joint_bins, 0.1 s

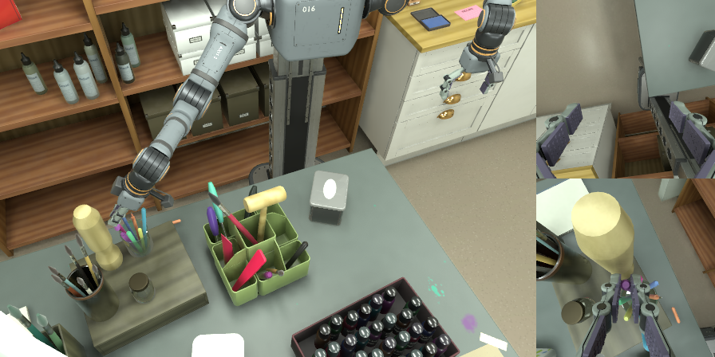R joints 43 37 64 -6 -100 75, 545 -626 280, -3 -56 -83, -98 17 -8, 12. L joints -1 134 119 129 -69 22, 403 337 411, 0 0 -100, 0 -100 0, 106. Torso joints 791. Camera 1224 -353 1240, -60 11 -79, 18 98 0

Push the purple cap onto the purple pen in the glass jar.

130 127 125 127 128 128 1 128 128 128 128 128 128 255 128
